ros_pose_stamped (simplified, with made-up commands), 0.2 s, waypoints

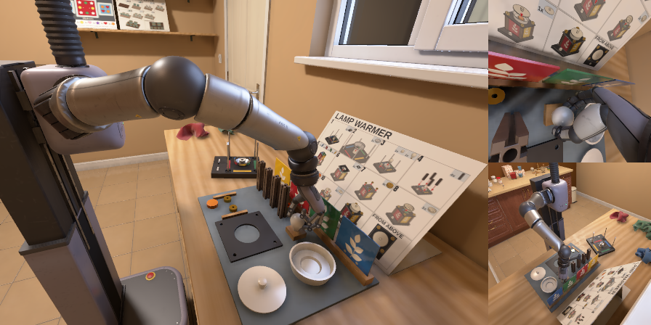R 533 -356 60, -33 20 -92, 61 -70 -37, 34, tips 12 14 105, 20 60 106, 5 61 105, -8 34 56. Base. Camera 232 -715 458, 33 82 -47, 93 -36 2
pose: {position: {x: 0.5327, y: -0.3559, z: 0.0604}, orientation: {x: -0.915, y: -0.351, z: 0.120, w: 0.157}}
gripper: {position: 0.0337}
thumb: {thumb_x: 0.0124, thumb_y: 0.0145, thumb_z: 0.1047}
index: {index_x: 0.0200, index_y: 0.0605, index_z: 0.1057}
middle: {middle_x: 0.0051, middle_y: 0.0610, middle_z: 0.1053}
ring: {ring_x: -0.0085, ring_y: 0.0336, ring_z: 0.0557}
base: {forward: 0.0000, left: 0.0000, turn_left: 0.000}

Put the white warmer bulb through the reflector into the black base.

pose: {position: {x: 0.5327, y: -0.3558, z: 0.0608}, orientation: {x: -0.915, y: -0.351, z: 0.120, w: 0.157}}
gripper: {position: 0.0165}
thumb: {thumb_x: 0.0134, thumb_y: 0.0315, thumb_z: 0.1007}
index: {index_x: 0.0190, index_y: 0.0555, index_z: 0.1037}
middle: {middle_x: 0.0051, middle_y: 0.0560, middle_z: 0.1033}
ring: {ring_x: -0.0085, ring_y: 0.0336, ring_z: 0.0527}
base: {forward: -0.0001, left: 0.0001, turn_left: 0.000}
